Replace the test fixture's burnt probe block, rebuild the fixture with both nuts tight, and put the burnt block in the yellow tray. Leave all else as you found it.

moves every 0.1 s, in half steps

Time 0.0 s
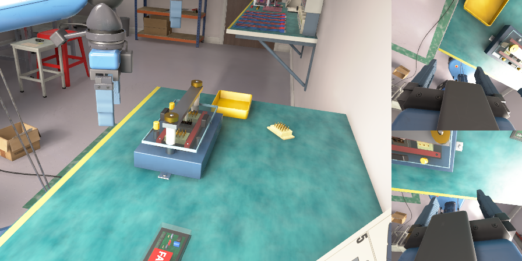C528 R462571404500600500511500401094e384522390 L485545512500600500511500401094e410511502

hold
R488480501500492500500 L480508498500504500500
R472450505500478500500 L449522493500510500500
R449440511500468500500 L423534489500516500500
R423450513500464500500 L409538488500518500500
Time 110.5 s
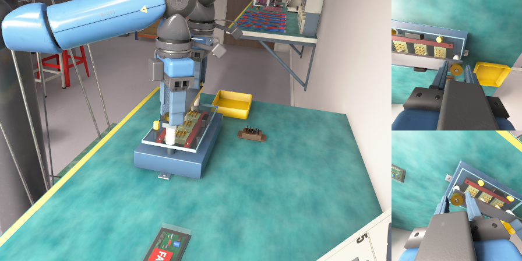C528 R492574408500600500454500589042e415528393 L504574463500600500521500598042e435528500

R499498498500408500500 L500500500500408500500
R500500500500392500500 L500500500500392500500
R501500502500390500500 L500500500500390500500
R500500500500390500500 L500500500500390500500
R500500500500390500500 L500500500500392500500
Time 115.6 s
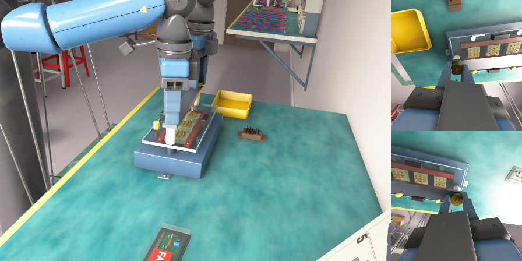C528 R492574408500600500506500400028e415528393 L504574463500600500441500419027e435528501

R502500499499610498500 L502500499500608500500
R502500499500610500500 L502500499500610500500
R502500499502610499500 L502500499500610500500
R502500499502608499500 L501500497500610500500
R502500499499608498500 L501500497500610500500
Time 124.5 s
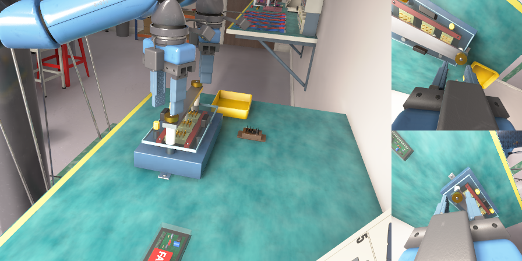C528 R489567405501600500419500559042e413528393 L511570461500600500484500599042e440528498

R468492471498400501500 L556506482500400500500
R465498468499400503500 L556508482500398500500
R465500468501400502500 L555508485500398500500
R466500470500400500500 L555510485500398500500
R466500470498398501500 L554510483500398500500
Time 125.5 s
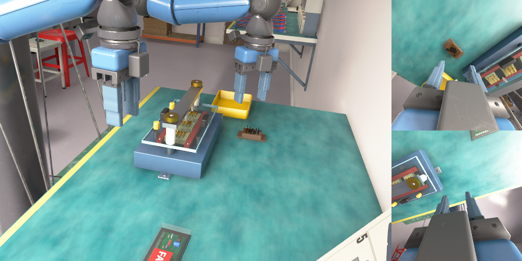C528 R471566389500600500469501405042e393526394 L540579452500600500413500450058e466524486

R486500489498462501500 L527548491500398500500
L517552494499398498500
L510554497499400498500
L504542500500424500500
L502520499500464500500
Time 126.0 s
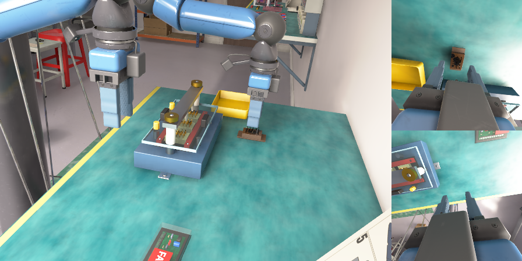C528 R470566388500600500479500402042e392525395 L543592451499600500478500403058e471522484

hold
hold
L498498501500500500500
hold
hold
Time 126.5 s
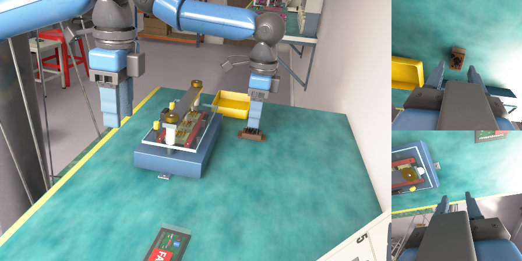C528 R470566388500600500478500402042e392525395 L543592451500600500479500402058e471522484

L500526500
L500550500
L500546500
L500530500
L498516501
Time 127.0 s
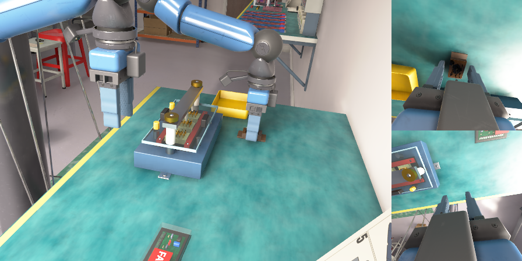C528 R470566388500600500478500402042e392525395 L543602451499600500479500402058e473521483

hold
hold
hold
L500500500500500500460
L500500500500500500460
L500498500500500500460
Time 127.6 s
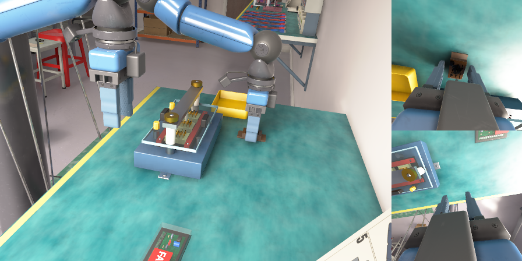C528 R470566388500600500478500402042e392525395 L543602451500600500479500402057e473521483

L500498500
L500500500500500500460
L500500500500500500465
hold
hold
L499492503
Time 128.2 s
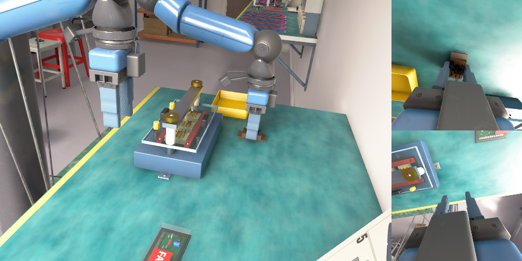C528 R470566388500600500478500402042e392525395 L543602451499600500479500402035e473521483

L499478507
L495468527
L490466554500498500500
L484470574
L482478586500498500500
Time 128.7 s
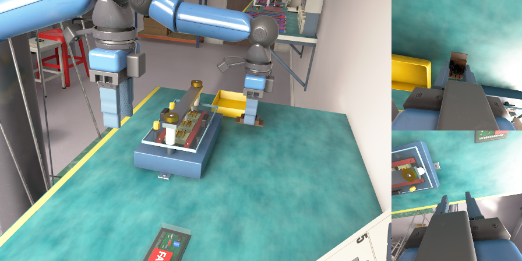C528 R470566388500600500478500402042e392525395 L541594462500600500480500402035e466524488

L482482591
L483484590502498499500
L483486590
L482486591
L483492584501498502500
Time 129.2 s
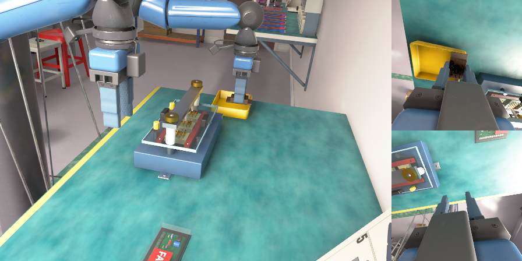C528 R470566388500600500478500402042e392525395 L536590487500600500481500402035e456527496

L487500570
L492502548
L496502520
hold
hold
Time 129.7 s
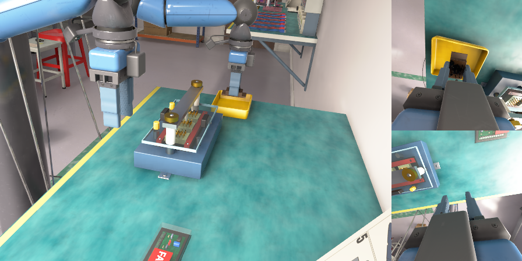C528 R470566388500600500478500402042e392525395 L534590497499600500482500402035e454527497

hold
L500528500500504500500
L498554501499508498500
L498548501499506498500
L500530500500502500517
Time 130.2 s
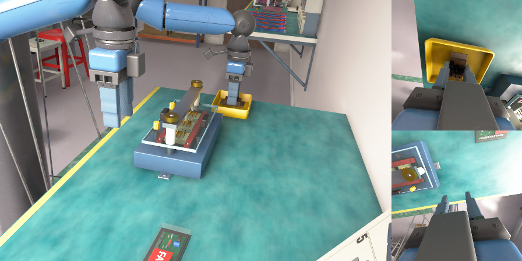C528 R470566388500600500478500402042e392525395 L533599497500600500478500402035e454527497

L500516500
hold
hold
hold
hold
hold
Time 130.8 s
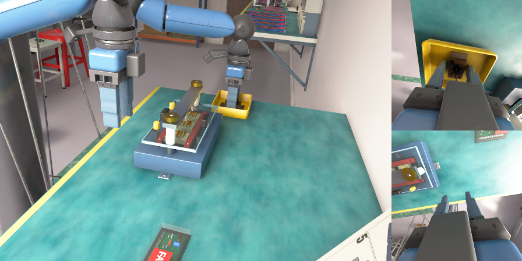C528 R470566388500600500478500402042e392525395 L533601497500600500478500402052e455527497

hold
L500466500
L497434499
L486418494
L472416489500500500518
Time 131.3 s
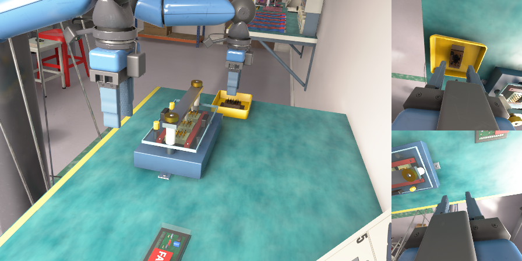C528 R470566388500600500478500402042e392525395 L532587496500600500478500402052e452528497

L463414487
L457418485
L462426485
L468440489
L481466493
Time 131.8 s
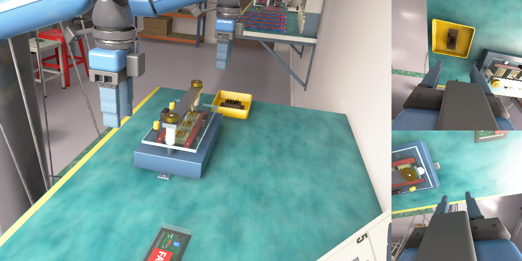C528 R470566388500600500478500402042e392525395 L522567493501600500478500402070e445528497

L492490497
hold
L500500500
hold
hold
hold
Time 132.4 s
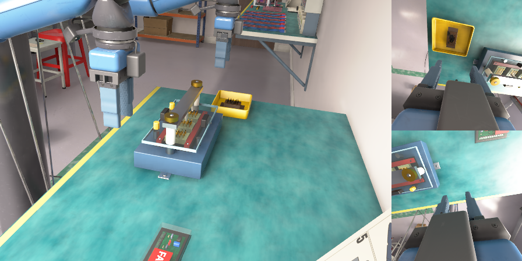C528 R470566388500600500478500402042e392525395 L522567493500600500478500402070e444528497

hold
hold
hold
hold
hold
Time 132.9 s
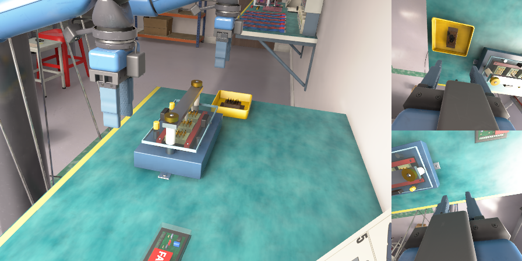C528 R470566388500600500478500402042e392525395 L522567493500600500478500402070e444528497

done
